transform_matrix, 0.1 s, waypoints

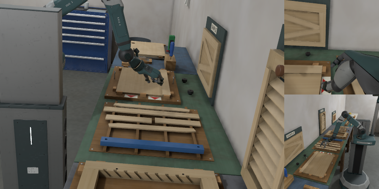R 187 -557 94, 51 -28 -81, -48 -88 0, 34, tips 15 13 124, 15 81 125, 6 44 74. Base. Camera -1347 -295 643, 92 -12 -37, -10 -99 8
matrix: 0.715 -0.476 0.513 0.187 -0.385 -0.880 -0.280 -0.557 0.584 0.003 -0.811 0.094; gripper: 0.034; thumb: 0.015 0.013 0.124; index: 0.015 0.081 0.125; middle: 0.006 0.044 0.074
base: 0.000 0.000 0.000

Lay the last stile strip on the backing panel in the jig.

matrix: 0.643 -0.596 0.480 0.116 -0.476 -0.803 -0.360 -0.528 0.600 0.003 -0.800 0.094
base: 0.000 0.000 -0.001
